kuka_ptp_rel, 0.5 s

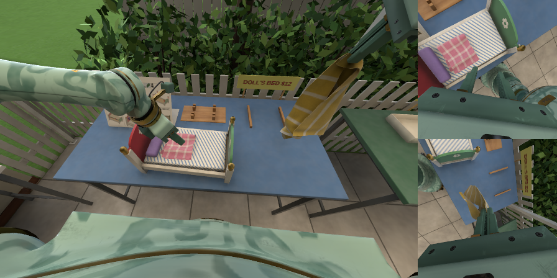R joints 110 56 -72 110 142 -133 16, 444 -281 1349, 37 -2 -93, 93 -5 37, 2. L joints 104 52 -107 134 99 -71 60, 362 130 1124, 19 -31 -93, -70 -71 9, 43. Torso joints 456. Base. Head 4 54. Camera 105 6 1484, 58 4 -81, 8 -100 0

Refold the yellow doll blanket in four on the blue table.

R: PTP_REL {A1 -0.65, A2 0.15, A3 0.16, A4 0.36, A5 -0.58, A6 0.38, A7 -0.15}
R: GRIP(0.0)
L: PTP_REL {A1 -6.71, A2 -18.64, A3 5.87, A4 -6.99, A5 -17.35, A6 9.29, A7 5.37}
SET_torso({t1 3.2})
